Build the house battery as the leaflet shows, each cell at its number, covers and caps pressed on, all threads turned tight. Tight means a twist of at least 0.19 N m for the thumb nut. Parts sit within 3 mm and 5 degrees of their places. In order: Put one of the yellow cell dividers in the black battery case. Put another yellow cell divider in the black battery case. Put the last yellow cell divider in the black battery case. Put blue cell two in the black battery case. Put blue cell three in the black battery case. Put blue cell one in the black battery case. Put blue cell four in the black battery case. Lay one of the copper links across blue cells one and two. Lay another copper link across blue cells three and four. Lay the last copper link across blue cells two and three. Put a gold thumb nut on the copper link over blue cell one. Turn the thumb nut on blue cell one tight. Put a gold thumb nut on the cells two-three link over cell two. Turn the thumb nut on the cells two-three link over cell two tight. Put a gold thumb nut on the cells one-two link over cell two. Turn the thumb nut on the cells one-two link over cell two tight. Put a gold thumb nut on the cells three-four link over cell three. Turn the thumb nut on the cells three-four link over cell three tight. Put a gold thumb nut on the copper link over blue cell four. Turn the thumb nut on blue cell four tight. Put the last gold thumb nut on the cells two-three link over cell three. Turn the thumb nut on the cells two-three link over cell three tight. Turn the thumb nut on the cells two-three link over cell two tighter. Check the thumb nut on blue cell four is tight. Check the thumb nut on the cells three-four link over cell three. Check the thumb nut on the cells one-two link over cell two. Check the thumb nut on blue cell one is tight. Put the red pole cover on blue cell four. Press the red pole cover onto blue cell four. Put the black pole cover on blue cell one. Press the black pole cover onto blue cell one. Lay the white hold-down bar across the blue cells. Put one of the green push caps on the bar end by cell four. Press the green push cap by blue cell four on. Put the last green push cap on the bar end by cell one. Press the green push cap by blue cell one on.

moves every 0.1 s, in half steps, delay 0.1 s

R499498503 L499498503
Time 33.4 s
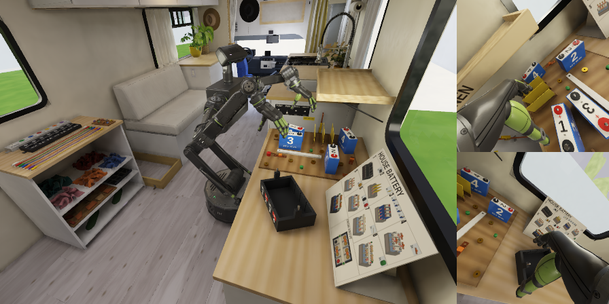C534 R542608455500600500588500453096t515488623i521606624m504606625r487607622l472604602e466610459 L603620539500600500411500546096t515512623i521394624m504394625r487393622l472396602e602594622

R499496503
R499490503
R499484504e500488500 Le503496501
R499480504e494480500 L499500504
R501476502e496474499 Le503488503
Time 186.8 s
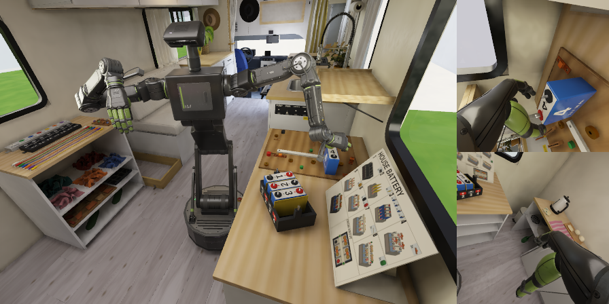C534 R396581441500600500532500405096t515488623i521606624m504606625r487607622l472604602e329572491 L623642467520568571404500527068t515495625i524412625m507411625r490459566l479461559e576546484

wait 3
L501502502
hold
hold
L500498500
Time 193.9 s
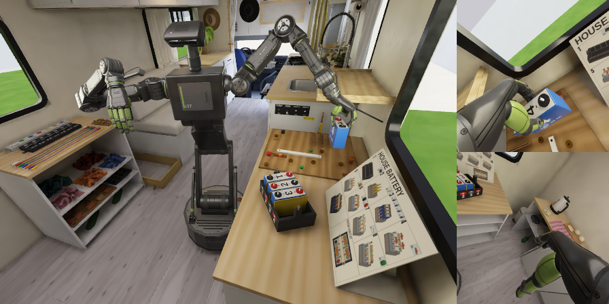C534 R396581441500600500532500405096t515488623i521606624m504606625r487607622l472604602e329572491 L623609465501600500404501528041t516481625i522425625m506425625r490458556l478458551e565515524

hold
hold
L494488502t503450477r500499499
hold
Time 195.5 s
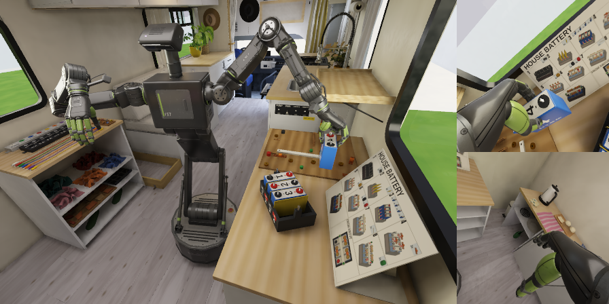C534 R362581420500600500522500402096t515488623i521606624m504606625r487607622l472604602e301572477 L590609421501600500407501538041t513481624i522425625m506425626r490457556l478458551e538515485

L496490501 B554460474
B554460474
B553461475
B550463476
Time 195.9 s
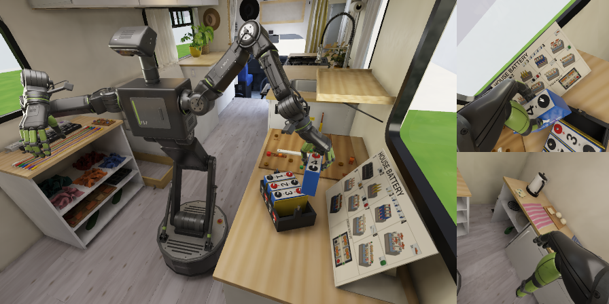C534 R338581406500600500515501401096t515488623i521606624m504606625r487607622l472604602e283572470 L565609391501600501410501544041t514481624i522425625m506425626r490457556l478458551e520515464

B547466477
B542470480
B535474483
B528480487
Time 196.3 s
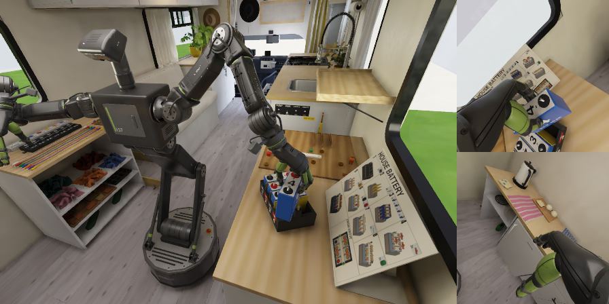C534 R312581396500600500508500400096t515488623i521606624m504606625r487607622l472604602e259572461 L537609365501600500414501550041t514481624i523425625m506425626r490457556l478458551e495515436

B522485490
B514491494
B505496497
hold
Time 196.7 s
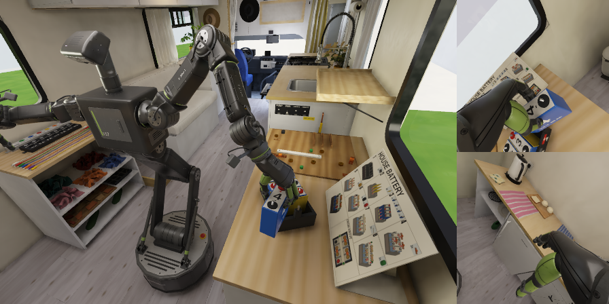C534 R303581392500600500506500400096t515488623i521606624m504606625r487607622l472604602e252572459 L528609356501600500415501552041t514481624i523425625m506425626r490457556l478458551e488515429

hold
hold
hold
hold
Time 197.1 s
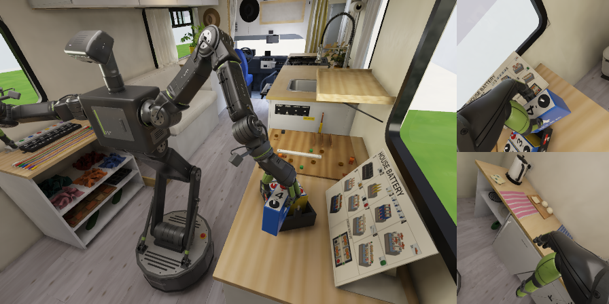C534 R304580393499600500506500400096t515488623i521606624m504606625r487607622l472604602e252572459 L530609357501600500415501552041t514481624i523425625m506425626r490457556l478458551e488515429

hold
hold
hold
hold
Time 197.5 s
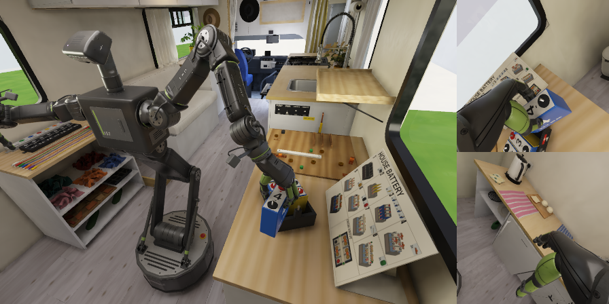C534 R304581393500600500506500400096t515488623i521606624m504606625r487607622l472604602e252572459 L529609357501600500415501552041t514481624i523425625m506425626r490457556l478458551e488515429

L495490508500496500500e503502503
L490490512500490500500e503502508
L486490520501486497500e507506512
R495500504 L484490527501482497500e509508518
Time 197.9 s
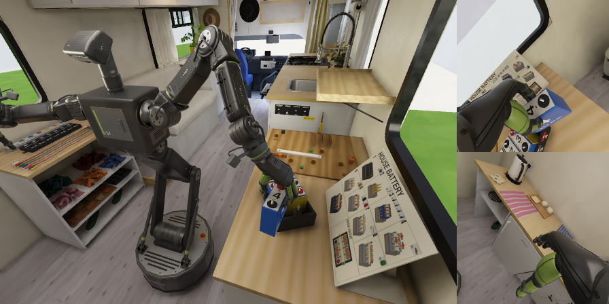C534 R304581393500600500506500400096t515488623i521606624m504606625r487607622l472604602e252572459 L528610358501600500412501548041t514481624i523425625m506425626r490457556l478458551e488515430

L482492532502476499500e509508520
L479494537502470499500e511510517
L476494540502466499500e510510516
L475492541502464499500e509510514
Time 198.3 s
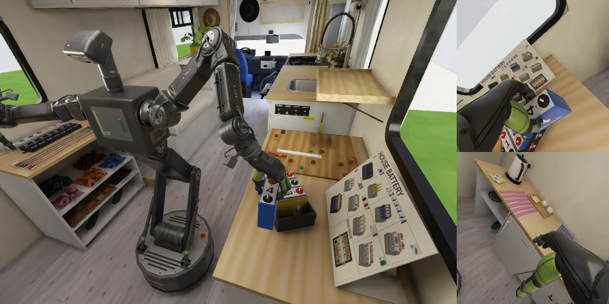C534 R304581393500600500506500400096t515488623i521606624m504606625r487607622l472604602e252572459 L524610365501600501404501529041t514481624i523425625m506425626r490457556l478458551e490517434

L475492543502464499500e511512513
L473494544502464499500e510512511
L473496544502464499500
L473496544503464501500
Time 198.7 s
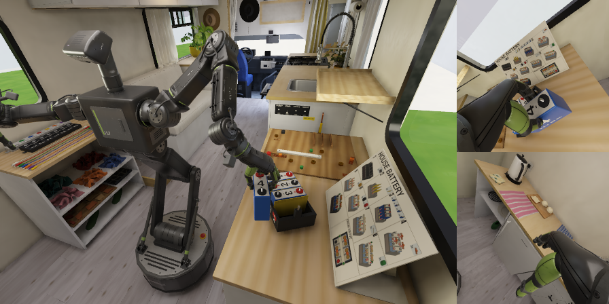C534 R304581393500600500506500400096t515488623i521606624m504606625r487607622l472604602e252572459 L518611375501600502400501499041t514481624i522425625m506425626r490457556l478458551e493519438

L475494543503464501500
L475494543504464501500
L475494543504464499500t507450477i499526493m499526488
L475494543502464499500
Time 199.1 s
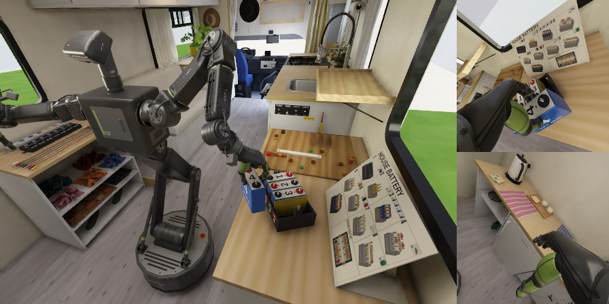C534 R304581393500600500506500400096t515488623i521606624m504606625r487607622l472604602e252572459 L513612384501600503404501472041t515481624i523425625m506425626r490457556l478458551e491517436

L480494539503464501500
L488494536503464501500
L498496529503464501500
L510494522501464502500
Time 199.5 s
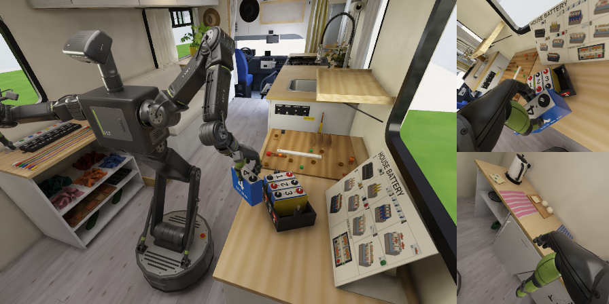C534 R304581393500600500506500400096t515488623i521606624m504606625r487607622l472604602e252572459 L511613391499600504415501447041t516481625i524425625m506425625r490457556l478458551e490517435

L526494512501464502500
L536494506503464501500
L546494503503464501500
L550494497501464502500
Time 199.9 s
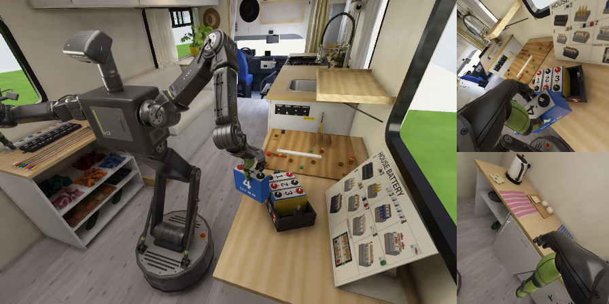C534 R304581393500600500506500400096t515488623i521606624m504606625r487607622l472604602e252572459 L518614392497600504433501426041t516481625i524425625m506425625r490457556l478458551e493519432

L554494495501464502500
L554494495500466500500
L552492498502464499500
L552492496500464500500
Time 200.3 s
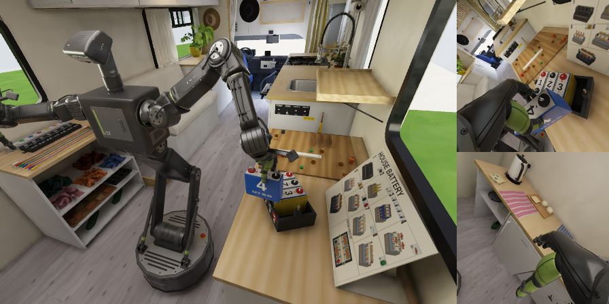C534 R304581393500600500506500400096t515488623i521606624m504606625r487607622l472604602e252572459 L530615391495600503456501410041t516481625i524425625m506425625r490457556l478458551e497525426

L554492495500464500500t504450477
L554492495501464502500
L554492497501464502500
L554492497500464500500
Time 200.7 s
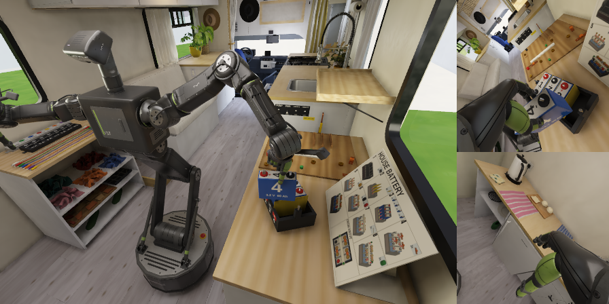C534 R304581393500600500506500400096t515488623i521606624m504606625r487607622l472604602e252572460 L542616390493600502482501402041t516481625i524425625m506425625r490457556l478458551e501534420

L550492497500466500500
L545492496500470500500
L538490499498474501500
L532488499499478498500
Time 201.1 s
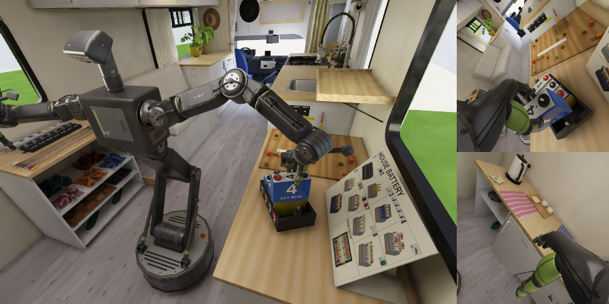C534 R304581393500600500506500400096t515488623i521606624m504606625r487607622l472604602e252572460 L553617389492600500506501400041t516481625i524425625m506425625r490457556l478458551e505546414

L523488500499484498500
L516490503500488500500
hold
hold
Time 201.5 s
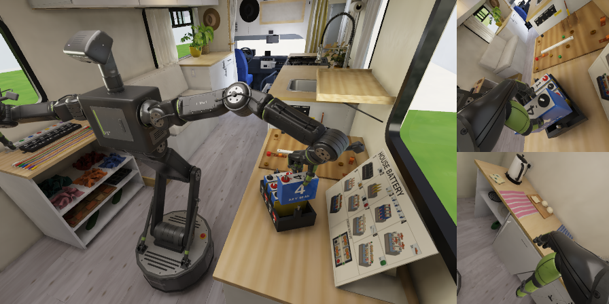C534 R304581393500600500506500400096t515488623i521606624m504606625r487607622l472604602e252572460 L557617389492600500515501401041t516481625i524425625m506425625r490457556l478458551e506553411

hold
hold
hold
L499496515484500502500
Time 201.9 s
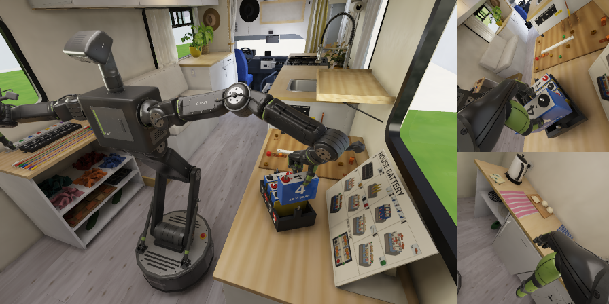C534 R304581393500600500506500400096t515488623i521606624m504606625r487607622l472604602e252572460 L557617389493600500515501401041t516481625i524425625m506425625r490457556l478458551e506553411

L499504528472500504500
L496508531472500504500
L494512525478500499500
L494512513489500500500
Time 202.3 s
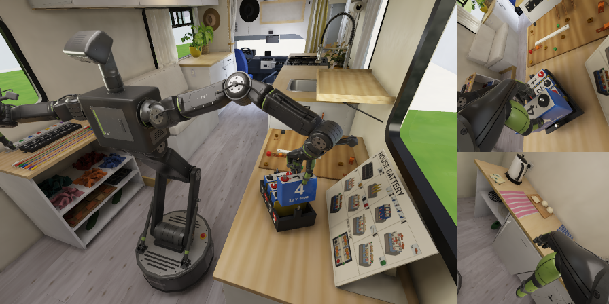C534 R304581393500600500506500400096t515488623i521606624m504606625r487607622l472604602e252572460 L557621392492598483515484402041t516481625i524425625m506425625r490457556l478458551e507546420

L496510501
L498508494498500501500
L497504499
L496496508
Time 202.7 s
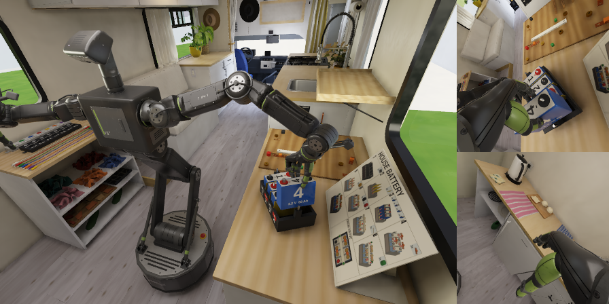C534 R304581393499600500506500400096t515488623i521606624m504606625r487607622l472604602e252572460 L557625392492598480514481403041t516481625i524425625m506425625r490457556l478458551e507547422

L494492513500500500500
L496490512503500501500
L498488505504500501500
L499490496509500501500
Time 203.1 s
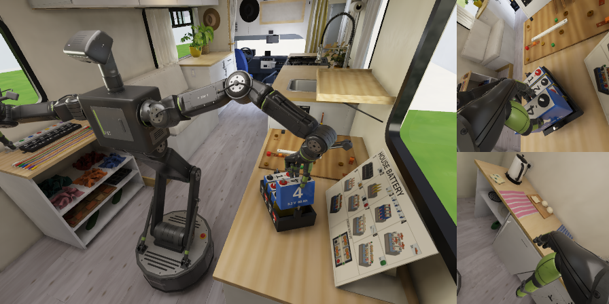C534 R304581393500600500506500400096t515488623i521606624m504606625r487607622l472604602e252572460 L557626393492598481514483403041t516481625i524425625m506425625r490457556l478458551e507547422

L500496487516500503500
L500502483518500504500
L500506481517500505500
L499506485514502503500
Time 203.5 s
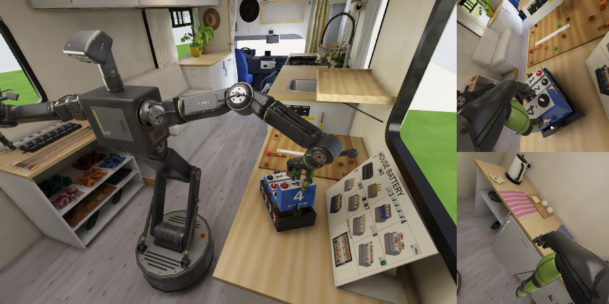C534 R304581393500600500506500400096t515488623i521606624m504606625r487607622l472604602e252572460 L557628390490599494515495401041t516481625i524425625m506425625r490457556l478458551e508557413

L497508492509500501500
L498500501504498501500
L497492503
hold
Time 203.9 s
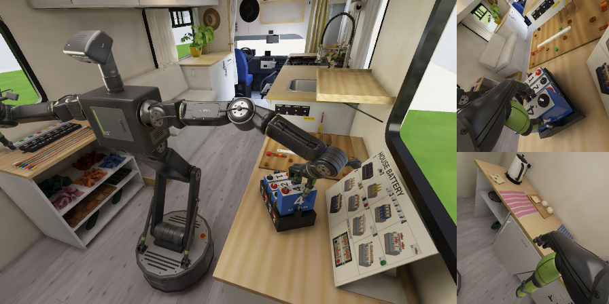C534 R304581393500600500506500400096t515488623i521606624m504606625r487607622l472604602e252572460 L558631389489599499516501401041t516481625i524425625m506425625r490457556l478458551e508565410

hold
L493492505501506496500
L489500506502508493500t503450477
L489504506
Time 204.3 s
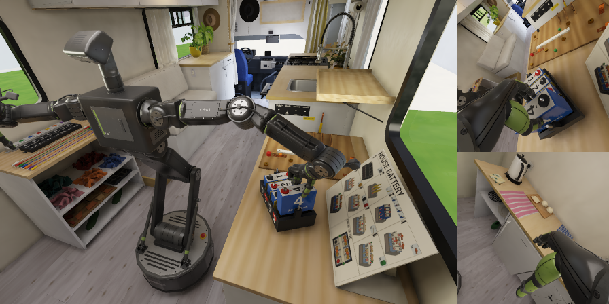C534 R304581393500600500506500400096t515488623i521606624m504606625r487607622l472604602e252572460 L557632389492600500512501401041t516481625i524425625m506425625r490457556l478458551e508561411

L493502505
L493498505
L491492503500502500500
L489490504
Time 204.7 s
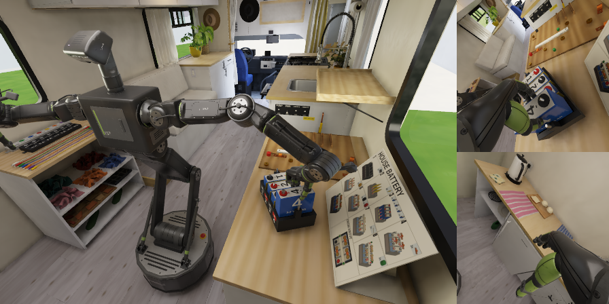C534 R304581393500600500506500400096t515488623i521606624m504606625r487607622l472604602e252572460 L556634389492600500512501401041t515481625i524425625m506425625r490457556l478458551e508562411

L487492505
L492494503499500504500
L501500504498500507500
L506508504498502507500
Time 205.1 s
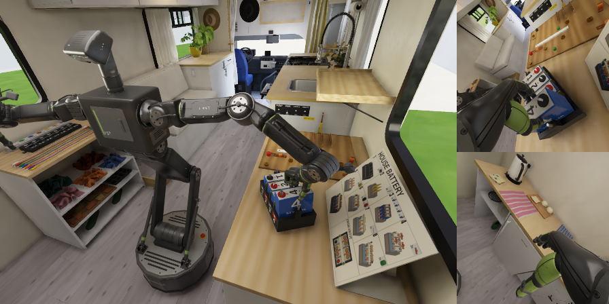C534 R304581393500600500506500400096t515488623i521606624m504606625r487607622l472604602e252572460 L556635389491600499512500401041t515481625i524425625m506425625r490457556l478458551e508562411

L506510504498502507500
L502504506499500504500
hold
hold
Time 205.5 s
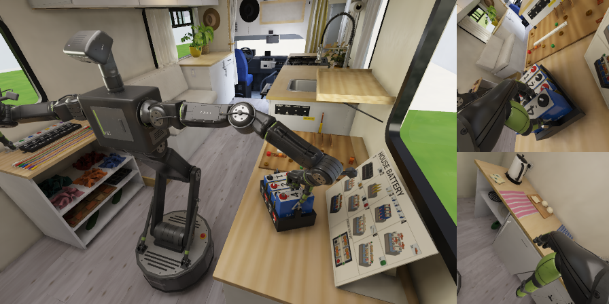C534 R304581393500600500506500400096t515488623i521606624m504606625r487607622l472604602e252572460 L557639389487599499512500401041t516481625i524425625m506425625r490457556l478458551e508568410

hold
hold
hold
L496484506i497527492m500526488
hold
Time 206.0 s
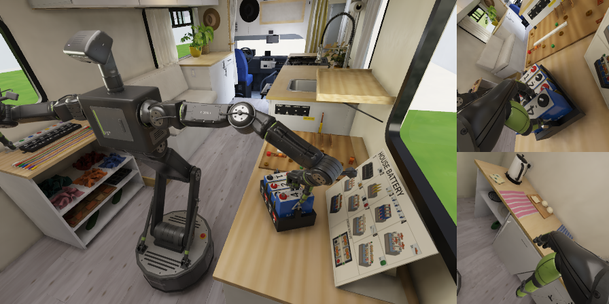C534 R304581393500600500506500400096t515488623i521606624m504606625r487607622l472604602e252572460 L557639389488599499512500401041t516481625i524425625m506425625r490457556l478458551e508567410

hold
hold
L499502504499500504500
L504516505500498506500
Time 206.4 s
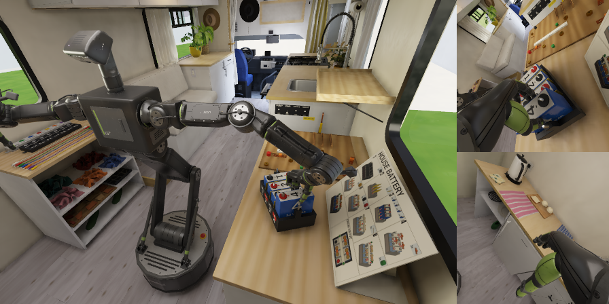C534 R304581393500600500506500400096t515488623i521606624m504606625r487607622l472604602e252572460 L557638389488599499512500401041t516481625i524425625m507425625r490457556l478458551e508569409

L499522504
L498516505501500502500
L496504506
L494498506
